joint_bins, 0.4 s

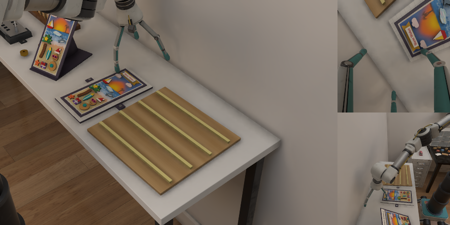R joints 61 -23 -99 32 61 -63 -58, 635 223 47, 22 1 -98, -54 84 -11, 175, tips 0 -96 200, 83 48 199, -83 48 200. Torso joints 532. Base. Camera -70 -912 925, 45 62 -65, 81 -59 0

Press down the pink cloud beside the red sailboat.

133 128 113 130 143 133 131 255 128 128 128 128 128 128 128 128 128 128 128 128 128
